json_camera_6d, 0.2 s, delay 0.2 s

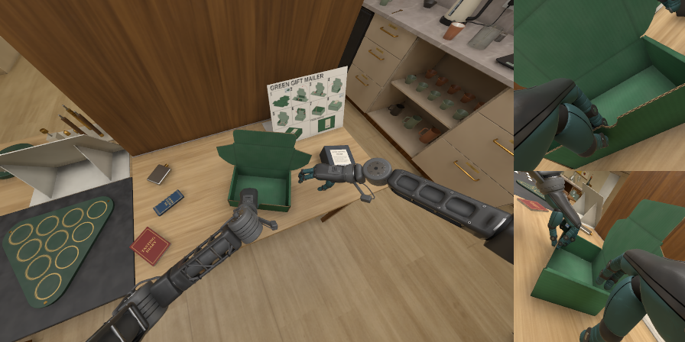R 211 51 669, -28 41 87, -90 -44 -8, 70, tips 15 4 124, 24 89 126, 6 89 125, -10 40 66. L -17 130 689, 0 40 92, 1 92 -40, 0, tips 14 -37 124, 24 -48 125, 5 -50 125, -10 -43 55. Base. Head 0 60. Camera 1504, 0 -50 -87
{"right": {"position": [0.211, 0.051, 0.669], "rotation": [-0.345, 0.798, -0.494, -0.896, -0.437, -0.080], "gripper": 0.070, "thumb": [0.015, 0.004, 0.124], "index": [0.024, 0.089, 0.126], "middle": [0.006, 0.089, 0.125], "ring": [-0.010, 0.040, 0.066]}, "left": {"position": [-0.017, 0.130, 0.689], "rotation": [1.000, -0.014, 0.003, 0.014, 0.918, -0.396], "gripper": 0.000, "thumb": [0.014, -0.037, 0.124], "index": [0.024, -0.048, 0.125], "middle": [0.005, -0.050, 0.125], "ring": [-0.010, -0.043, 0.055]}, "base": [0.000, 0.000, 0.000], "head": [0.000, 1.047]}

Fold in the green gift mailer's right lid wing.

{"right": {"position": [0.269, 0.043, 0.669], "rotation": [-0.489, 0.708, -0.510, -0.737, -0.648, -0.193], "gripper": 0.070, "thumb": [0.015, 0.004, 0.124], "index": [0.024, 0.089, 0.126], "middle": [0.006, 0.089, 0.125], "ring": [-0.010, 0.041, 0.065]}, "left": {"position": [-0.018, 0.138, 0.696], "rotation": [1.000, -0.012, 0.010, 0.015, 0.914, -0.405], "gripper": 0.000, "thumb": [0.019, -0.068, 0.109], "index": [0.019, -0.033, 0.118], "middle": [0.005, -0.036, 0.116], "ring": [-0.010, -0.043, 0.055]}, "base": [0.000, 0.000, 0.000], "head": [-0.002, 1.047]}
